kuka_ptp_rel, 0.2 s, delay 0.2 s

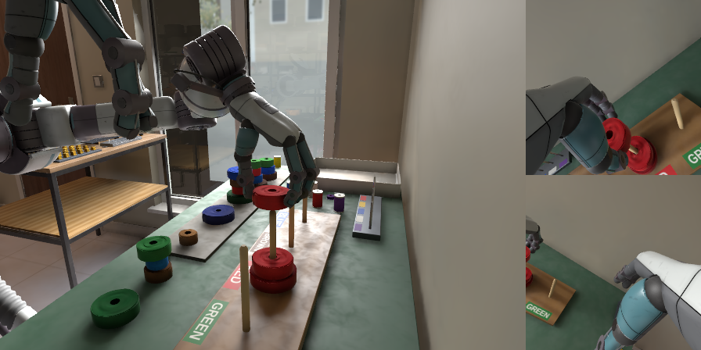R joints 136 46 -61 97 73 -101 45, 784 -230 1214, 0 0 -100, 100 0 0, 119, tips 21 -14 152, 30 130 154, 6 130 155. L joints 130 31 -76 89 65 -83 50, 882 54 1048, 0 0 -100, -99 10 0, 58, tips 21 -16 153, 30 -94 154, 5 -96 155. Torso joints 292. Base. Camera 1054 -469 1246, -32 90 -29, 94 33 -1

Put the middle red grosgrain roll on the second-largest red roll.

R: PTP_REL {A1 0.05, A2 -0.07, A3 -0.01, A4 0.03, A5 -0.02, A6 -0.06, A7 0.07}
L: PTP_REL {A1 -0.60, A2 0.35, A3 -0.07, A4 0.52, A5 -0.42, A6 0.36, A7 0.24}
L: GRIP(43.3)
